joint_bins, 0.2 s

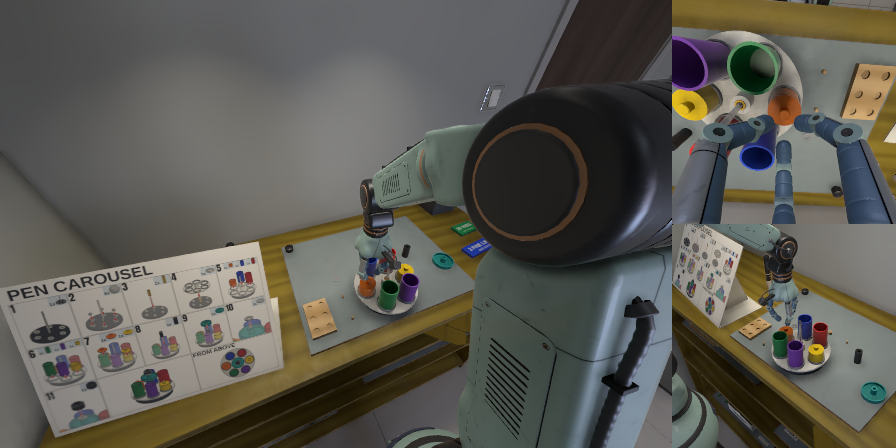R joints 10 8 114 1 51 -74, 401 -70 145, 0 0 -100, 45 89 0, 26, tips 0 -21 147, 18 11 146, -18 10 146. Torso joints 293. Base. Camera 51 177 649, 72 -30 -62, -38 -93 0

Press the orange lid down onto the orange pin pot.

127 130 130 127 124 129 48 128 128 128 128 128 128 128 128 128 128 128 128 128
